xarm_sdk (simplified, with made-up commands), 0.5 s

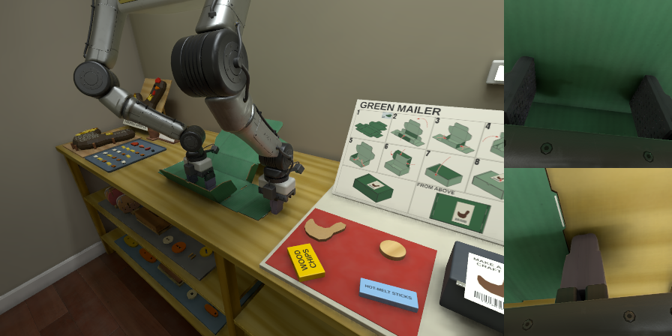R -7 -275 12, -1 1 -100, -5 -100 -1, 0. L -12 32 15, 0 0 -100, -11 -99 0, 90. Base. Camera -560 -604 478, 72 53 -45, 56 -82 -7
right.set_servo_cartesian([-6.6, -274.9, 12.3, -179.7, 0.9, -2.7])
right.set_gripper_position(0)
left.set_servo_cartesian([-12.3, 31.7, 14.9, 180.0, 0.0, -6.5])
left.set_gripper_position(812)
base.move(0.0, 0.0, 0.0)

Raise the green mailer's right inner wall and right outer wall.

right.set_servo_cartesian([-5.3, -265.2, 12.3, -179.6, -2.2, -2.7])
left.set_servo_cartesian([-12.3, 32.2, 8.9, 179.9, 0.0, -6.8])
base.move(-0.1, 0.1, 0.0)
